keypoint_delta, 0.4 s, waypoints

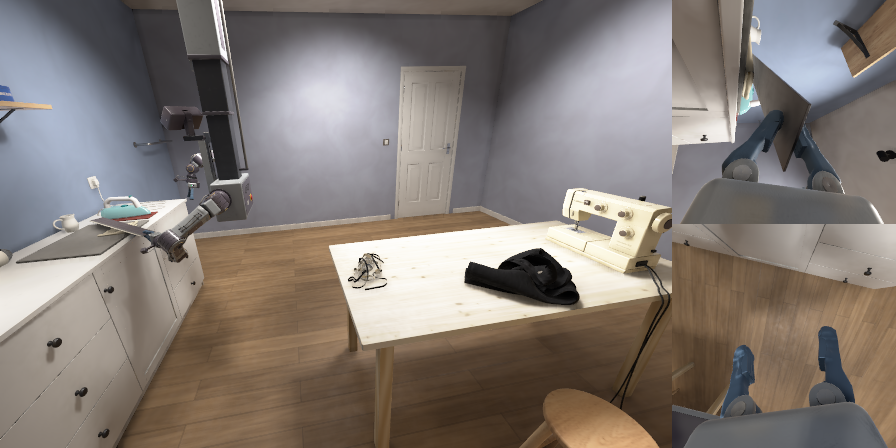R -942 404 1635, -22 96 -17, -60 0 80, 72. L -1052 523 1323, -87 -32 37, 29 -95 -12, 3. Base. Camera 675, -1 36 93, 100 4 0

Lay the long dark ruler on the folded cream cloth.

R500500500 L500521501500503500502494499 B500500500
